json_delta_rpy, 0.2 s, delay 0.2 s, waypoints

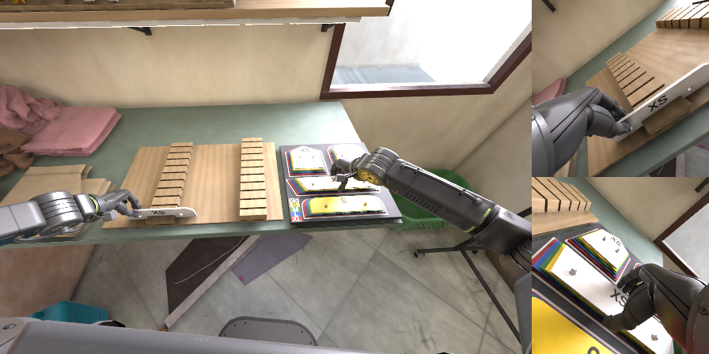R 563 -194 45, 0 5 -100, 99 17 1, 50, tips 13 7 104, 18 71 105, 4 70 105, -11 70 102, -23 67 92. L 399 405 50, 2 -15 -99, -99 -13 0, 1, tips 12 -32 105, 21 -46 106, 5 -46 106, -8 -34 55, -18 -33 50. Base. Head 4 51. Camera 129 7 582, 63 5 -78, 8 -100 0

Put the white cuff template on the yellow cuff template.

{"right": {"position": {"x": -0.1, "y": 0.1, "z": 6.2}, "rotation": {"roll": 0.0, "pitch": -0.7, "yaw": 0.0}, "grip": 0.74, "thumb": {"thumb_x": 0.0, "thumb_y": -4.5, "thumb_z": 0.0}, "index": {"index_x": 0.0, "index_y": 5.2, "index_z": 0.0}, "middle": {"middle_x": 0.0, "middle_y": 5.2, "middle_z": 0.0}, "ring": {"ring_x": 1.0, "ring_y": 5.5, "ring_z": 0.0}, "little": {"little_x": 0.0, "little_y": 8.0, "little_z": 0.0}}, "left": {"position": {"x": -0.1, "y": -0.2, "z": -1.0}, "rotation": {"roll": 0.0, "pitch": 0.2, "yaw": -0.1}, "grip": 0.00, "thumb": {"thumb_x": 2.8, "thumb_y": -20.7, "thumb_z": -8.9}, "index": {"index_x": -2.9, "index_y": 9.1, "index_z": -4.2}, "middle": {"middle_x": 0.0, "middle_y": 7.2, "middle_z": -4.1}, "ring": {"ring_x": 0.0, "ring_y": 0.0, "ring_z": -3.0}, "little": {"little_x": 0.0, "little_y": 0.0, "little_z": -2.0}}, "base": {"forward": 0.0, "left": -0.1, "turn_left": 0.0}, "head": {"pan": 0.1, "tilt": 0.0}}
